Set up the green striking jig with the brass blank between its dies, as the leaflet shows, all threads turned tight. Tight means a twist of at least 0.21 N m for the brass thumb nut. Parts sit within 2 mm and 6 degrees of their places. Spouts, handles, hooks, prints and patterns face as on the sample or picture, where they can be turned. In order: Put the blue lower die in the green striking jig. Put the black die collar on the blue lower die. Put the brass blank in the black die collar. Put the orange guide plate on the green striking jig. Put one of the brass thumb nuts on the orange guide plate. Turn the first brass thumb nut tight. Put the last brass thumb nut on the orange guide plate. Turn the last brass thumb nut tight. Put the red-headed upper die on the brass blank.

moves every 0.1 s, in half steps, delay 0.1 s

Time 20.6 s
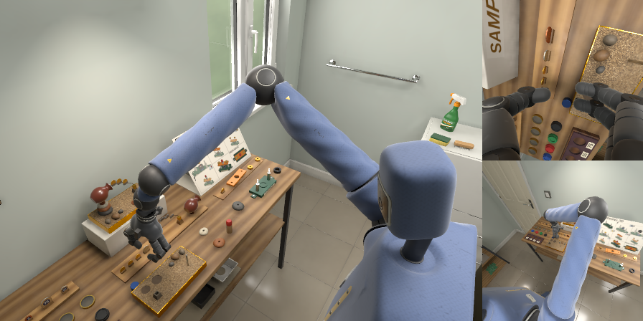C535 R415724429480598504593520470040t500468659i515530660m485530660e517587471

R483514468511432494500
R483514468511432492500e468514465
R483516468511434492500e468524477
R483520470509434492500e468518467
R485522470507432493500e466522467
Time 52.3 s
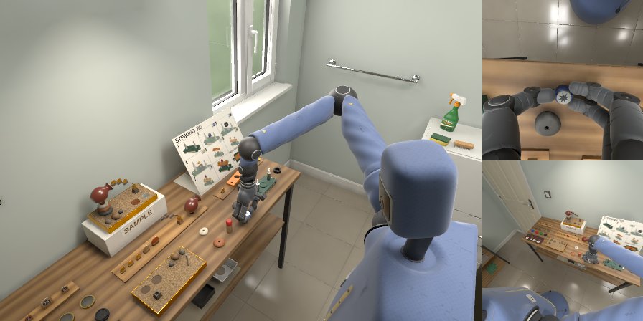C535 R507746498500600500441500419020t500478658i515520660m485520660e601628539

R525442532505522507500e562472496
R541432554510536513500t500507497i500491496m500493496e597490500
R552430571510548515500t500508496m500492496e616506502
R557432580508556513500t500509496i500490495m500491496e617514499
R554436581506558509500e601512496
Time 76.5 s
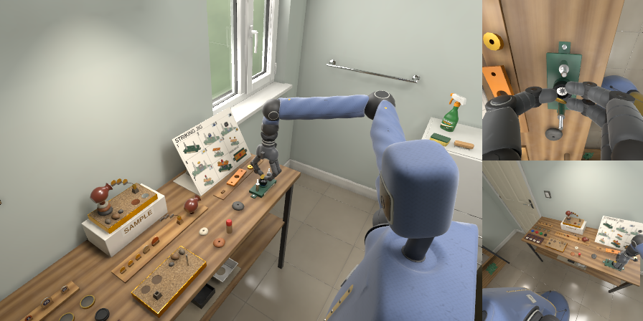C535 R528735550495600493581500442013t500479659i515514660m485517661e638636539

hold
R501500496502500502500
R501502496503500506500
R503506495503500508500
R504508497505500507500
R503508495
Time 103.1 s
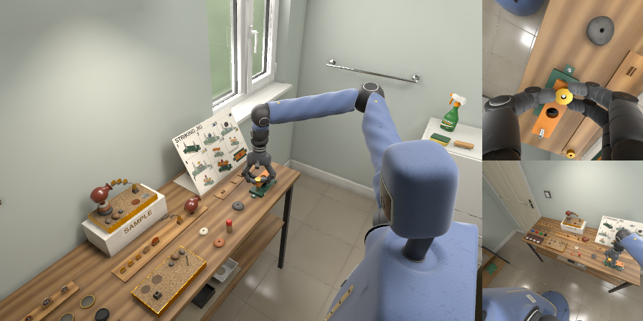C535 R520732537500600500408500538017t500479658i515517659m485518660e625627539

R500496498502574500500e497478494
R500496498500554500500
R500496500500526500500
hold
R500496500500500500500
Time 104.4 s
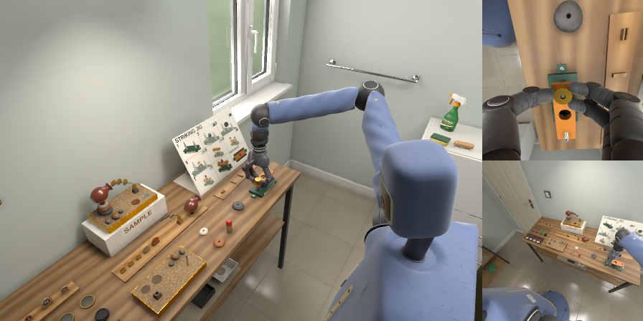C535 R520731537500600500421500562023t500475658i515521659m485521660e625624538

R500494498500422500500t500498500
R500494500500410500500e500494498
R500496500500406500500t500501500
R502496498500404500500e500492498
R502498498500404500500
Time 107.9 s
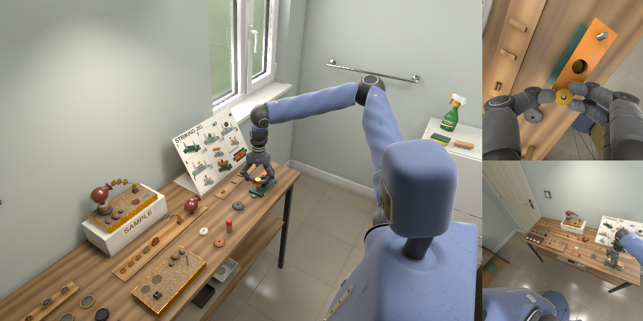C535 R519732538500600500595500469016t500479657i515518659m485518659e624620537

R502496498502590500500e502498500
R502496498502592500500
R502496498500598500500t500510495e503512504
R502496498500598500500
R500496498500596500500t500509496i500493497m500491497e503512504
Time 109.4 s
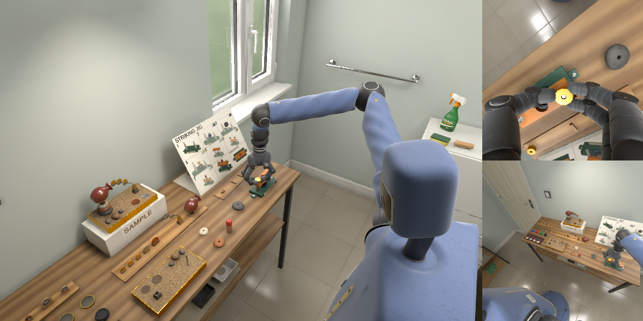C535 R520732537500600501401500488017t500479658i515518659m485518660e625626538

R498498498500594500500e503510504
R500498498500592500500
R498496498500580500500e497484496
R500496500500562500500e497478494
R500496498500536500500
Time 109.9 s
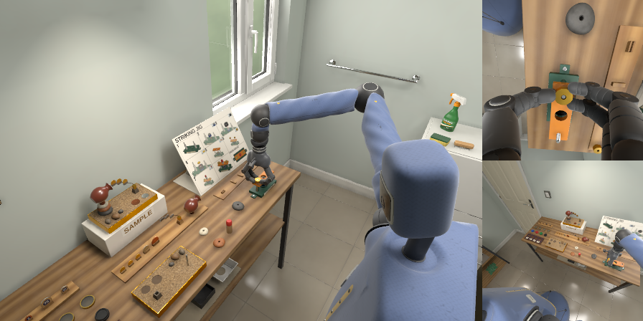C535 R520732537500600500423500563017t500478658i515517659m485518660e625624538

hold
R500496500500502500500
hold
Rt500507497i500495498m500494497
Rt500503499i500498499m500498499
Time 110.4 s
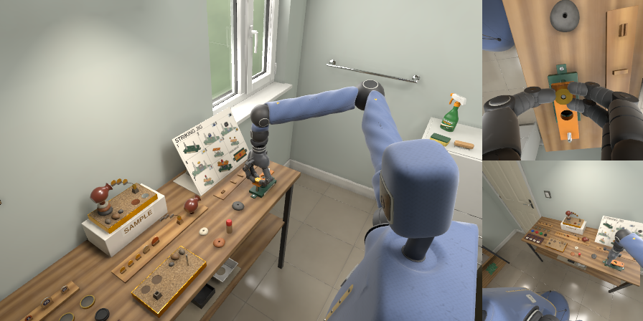C535 R520732537500600500430500572017t500478658i515517659m485518660e625624538

R500496500500498500500t500499500i500501500m500501500
R500496500500490500500t500498500i500502500m500502500
R502498500500482500500t500497500i500503500m500503500
R502496498500466500500t500496500i500504500m500504500
R502496498500450500500t500496500i500507500m500506500e500494498
R500496498500430500500t500498500
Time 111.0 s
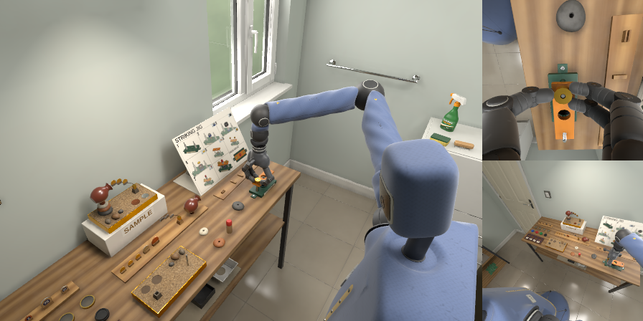C535 R520732537500600500418500557025t500473659i515521659m485522660e625623538

R500494498500416500500i500503501
R502494500500408500500t500501500e502494498
R502496500500406500500
R500496498500406500500e500492498
R500496498500406500500
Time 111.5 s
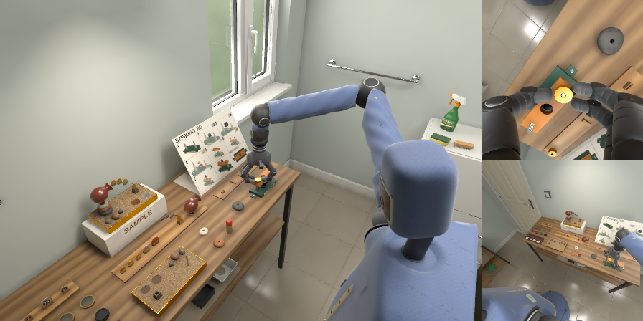C535 R520731538500600500402500480030t500473659i515525660m485526660e625621537

R500496498500406500500e498492498
R500496498500404500500
R500496498500406500500e495490497
R500498498500406500500
R497496496500406500500
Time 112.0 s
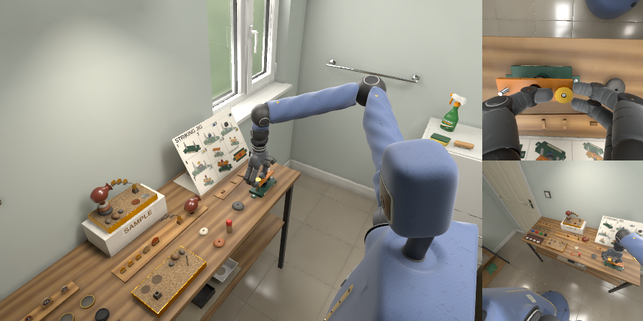C535 R520731538500600500454500411030t500473659i515525660m485526660e624618536

R500496498500406500500e495490497
R500496498500404500500
R499496496500406500500e495490497
R499498496500406500500
R500496498500404500500e495490497
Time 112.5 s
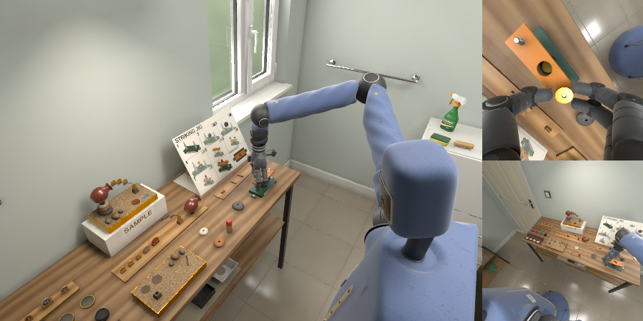C535 R519731538500600500540500408030t500473659i515525660m485526660e623615535

R499496496500406500500
R499496496500406500500e495488497
R501498496500406500500
R501498496500402500500e497488496
R501498496500402500500
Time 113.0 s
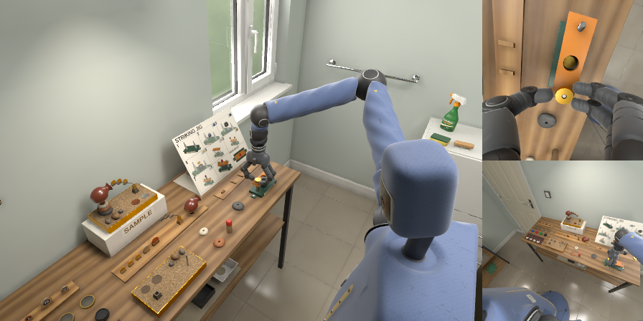C535 R519731538500600500597500474030t500473659i515525660m485526660e622611534

R499496496500402502500e495488495
R499500496500406500500t500505500i500495500m500495500
R500498498500422500500e505518507
R502498498500442500500i500495500m500495500e510538515
R502498498500470500500t500499500i500495500m500495500
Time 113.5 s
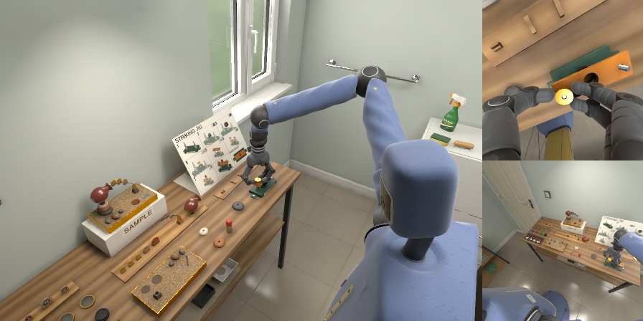C535 R519732537500600500585500553023t500477659i515521660m485522660e622612534

R502496498500496500500t500501499i500498499m500499499e505520507
R501496496500524500500t500507496i500495497m500496497e508530511
R500498498500550500500t500512493i500492495m500492495
R500496498500574500500t500510495i500494497m500493497
R502496498502590500500t500511495i500493497m500492497e501512504
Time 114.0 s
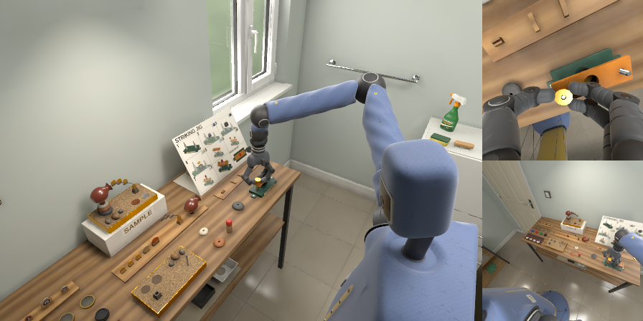C535 R519732537500600500593500538018t500478657i515518659m485520659e623617536

R502496498502594500500t500510495i500493497
R500494498500596500500t500512495i500491497m500490497
R502496498500596502500i500490496e507518505
R502496498502596502500t500512494m500489496
R502496498502596500500e498502500
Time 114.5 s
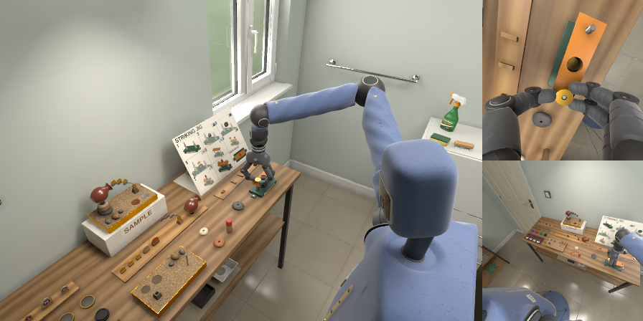C535 R519732538500600500587500451018t500479658i515518659m485519659e624620537

R500496498500594500500e496496499
R499496496500592500500
R499496496500594500500t500511495i500491496m500491496e501512504
R500496498500596500500
R500496498502596500500e501512504
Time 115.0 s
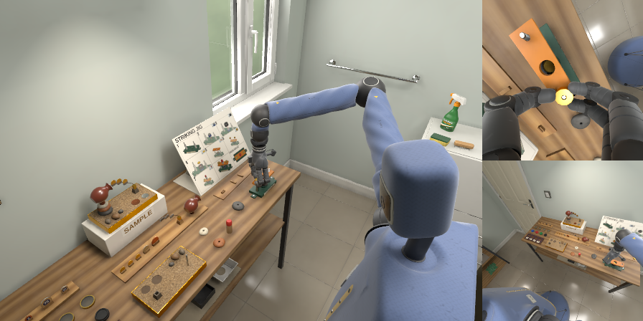C535 R520732538500600500517500401017t500479658i515518660m485519659e624621537

R500496498502596500500t500510495i500492496
R497496496500596500500e501512504
R498496498500596500500m500492497
R498496498500596500500t500509495e501512504
R498496498500598500500
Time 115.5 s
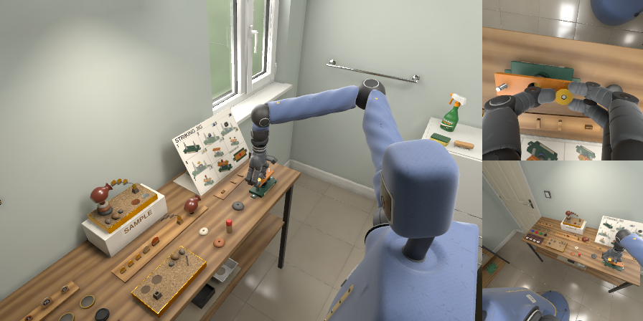C535 R520732538500600500434500425018t500479658i515518660m485519659e625624538

R498496498500598500500e500510502
R498496498500596500500
R498496498502596500500
R498496498500596500500e496508503
R498496500500596500500
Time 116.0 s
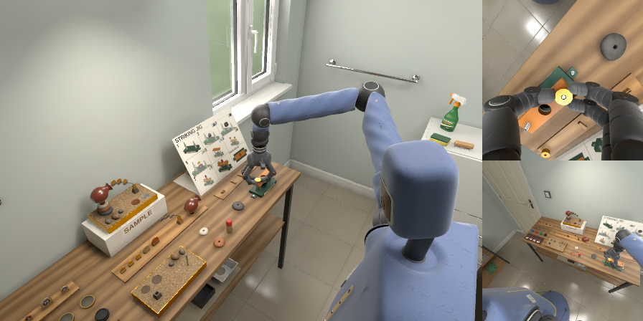C535 R520732537500600501400500507018t500478658i515518660m485519659e625626539

R498496500500592500500e498506502
R498496500500578500500e497486496
R500496500500560500500
R500494500500534500500t500511495i500494497e500494498
R500496500
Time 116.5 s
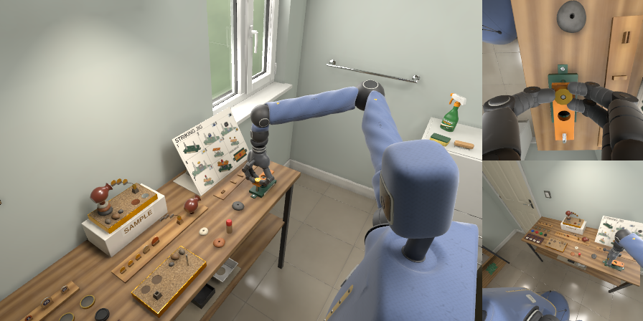C535 R520732537500600500429500570018t500477658i515517659m485518660e625624538

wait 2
Rt500506498i500497499m500496499
R500496500500498500500t500499500i500499500m500499500
R500496500500490500500t500498500i500501500m500501500
R500496500500480500500t500497500i500503500m500503500
R502496500500466500500t500497499i500504499m500504499
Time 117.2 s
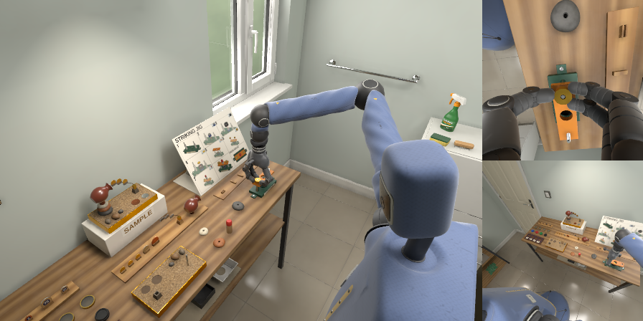C535 R519732537500600500427500568021t500475659i515518660m485519660e624624538

R502494498500450500500t500496500i500507500m500506500
R502494498500430500500t500498500i500506500e500492498
R500494498500412500500t500500501i500504500
R500494498500404500500t500501500i500501500e502492498
R502498498500402500500
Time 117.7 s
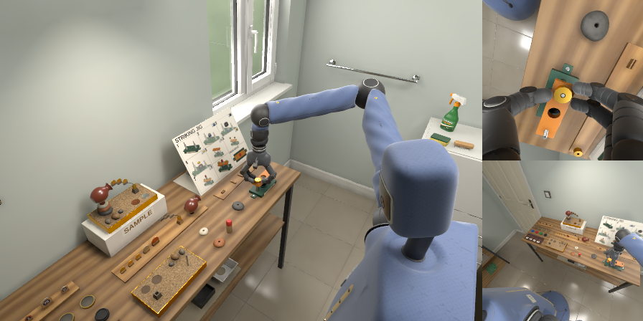C535 R520731537500600500401500513031t500472659i515526660m485525660e625621537

R502498498500404500500e500494498
R500498500500404500500
R498496498500404500500e498492498
R500496498500404500500
R500496498500402500500e495490497
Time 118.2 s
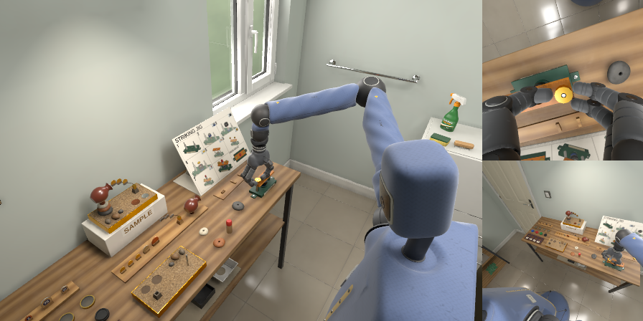C535 R519731538500600500429500430030t500473659i515526660m485525660e624619537

R500498498500402500500
R499496496500404500500e495488497
R500496498500404500500
R500494498500404500500
R500498498500404500500e495490497
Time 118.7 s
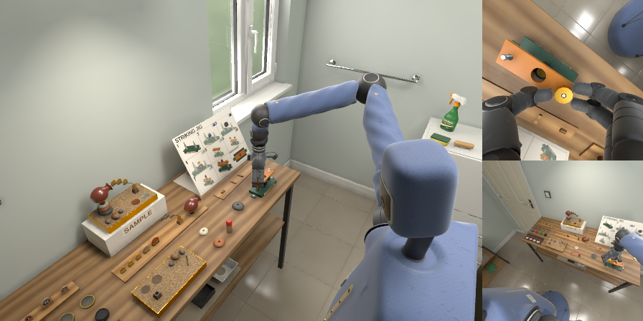C535 R519731538500600500513500401030t500473659i515525660m485525660e623616536

R499498496500404500500
R499496496500404500500e493486495
R501496496500404500500
R499496496500402500500
R499498496500404500500e495490497
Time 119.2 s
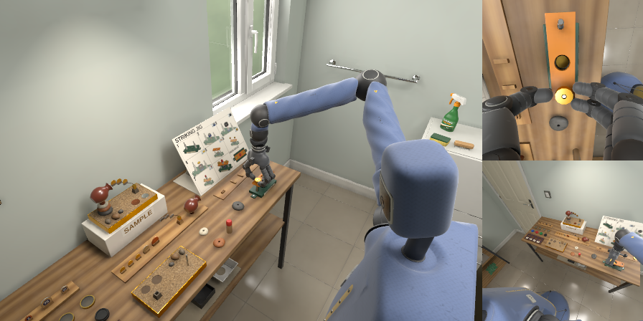C535 R519731538500600500586500449030t500473659i515525660m485525660e622612534

R499498496500404502500
R501496496500402502500e497486494
R501498496500406500500t500505500i500496500m500496500
R499498496500422500500i500495500m500495500e499514506
R500498498500442500500t500505500e508540515
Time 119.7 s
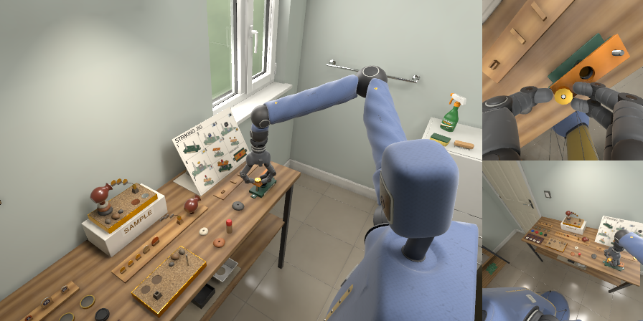C535 R519732537500600500594500535026t500475659i515524660m485524660e621609533

R502498500500468500500t500503500i500495500m500495500
R502498498500494500500t500500499i500499499m500499499e503520508
R499496496500522500500t500505497i500496498m500495498e506526509
R500498498500546500500t500510494i500493496m500492495
R500498498502570500500t500507496i500495498m500493497
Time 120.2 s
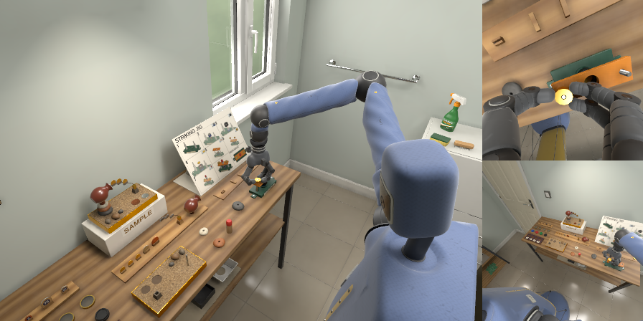C535 R519732537500600500590500543020t500478658i515519659m485521660e623616536

R500496498502586500500t500509496i500494498m500491496e501514506
R500494498500594500500t500509496i500493498m500490496
R500496498500594500500t500511495i500492497m500489496e503516506
R502496498500594500500
R502496498500594500500e503512504
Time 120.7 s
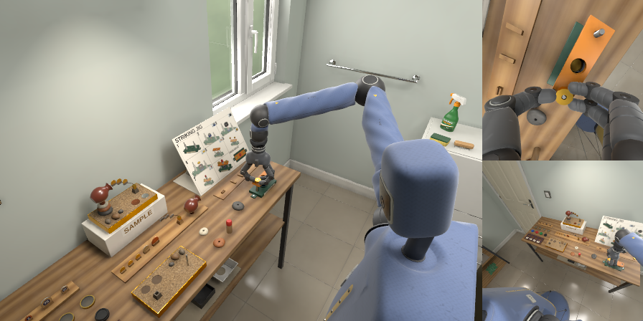C535 R519732538500600500593500463017t500479657i515518659m485520659e624620537

R502496498502594500500m500490495e500500500
R500496498502594500500e496496499
R500496498500590500500
R500496498500590500500
R500496498500592500500t500509495i500493497m500491496e503512504
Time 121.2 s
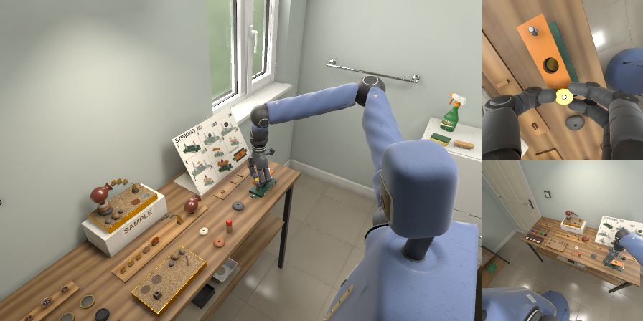C535 R519732538500600500532500405017t500479658i515518659m485519659e624621537

R500496498502594500500
R499494496502594500500e501512504
R499496496500594500500
R500496498500596500500e503512504
R500494498500596500500i500494497m500492496
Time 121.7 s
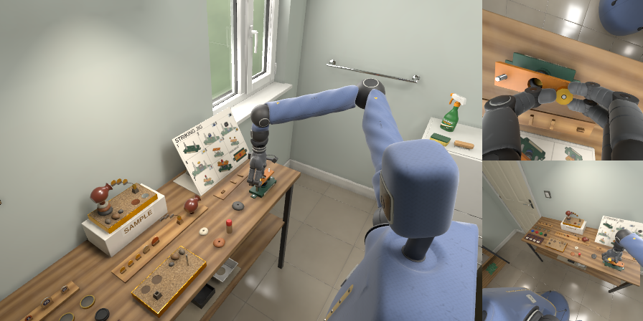C535 R520732538500600500447500415017t500479658i515518659m485519659e625623538

R498494498502594500500t500509496e498508502
R498496498500594500500
R498494498500594500500e503512504
R498496498500594500500
R498496498502594500500e498508502
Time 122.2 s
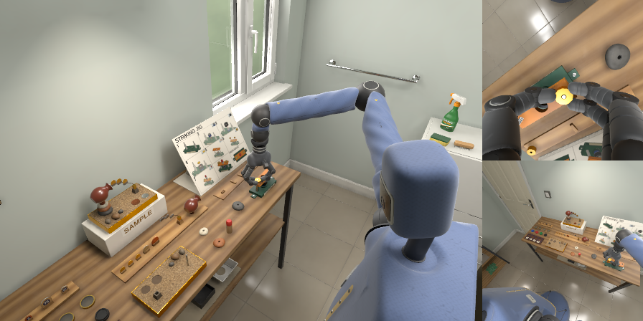C535 R520732537500600500401500488017t500479658i515518659m485519659e625626538

R498494498500594500500
R498494498500594500500e500508502
R498496498500580500500
R498494498500562500500e498498500
R498494500500536500500
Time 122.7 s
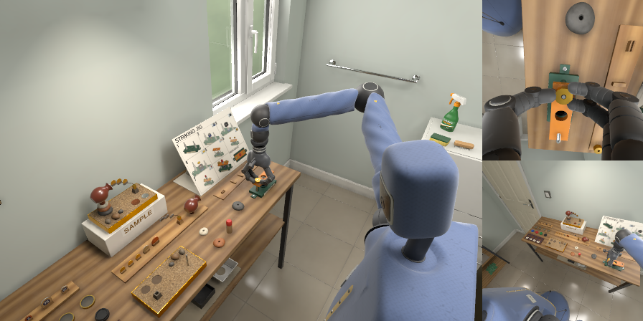C535 R520732537500600500423500564017t500479658i515517659m485519659e625627539

hold
hold
Rt500507496i500496498m500494497
R500496500500498500500t500503498i500498499m500498499
R500494500500490500500t500499500i500501500m500501500e500494498
R500494500500480500500t500498500i500502500m500502500
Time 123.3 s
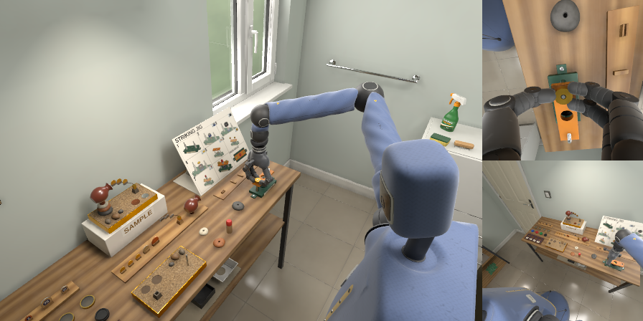C535 R520732537500600500429500571018t500478658i515517659m485519659e625625538

R500494500500466500500t500498500i500503500m500503500
R500494498500450500500t500497500i500504500m500504500
R500494498500428500500t500497500i500506500m500505500e502496500
R502494500500412500500t500497500i500505501
R502494500500404500500e502492498
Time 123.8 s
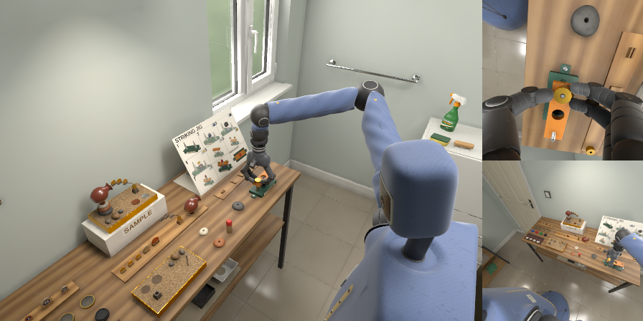C535 R519731537500600500405500530028t500473659i515523659m485524659e625624538

R502498498500404500500t500501500m500501501
R500496498500404500500t500501500e500494498
R500496498500404500500
R500496498500404500500e498492498
R500498498500402500500
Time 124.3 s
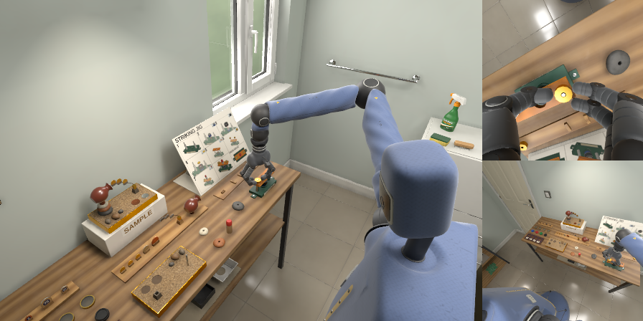C535 R520731538500600500417500444030t500473659i515525660m485526660e625621537

R500496498500404500500e498492498
R500496498500404500500
R498496498500404500500e495490497
R499498496500404500500
R499496496500404500500e495490497
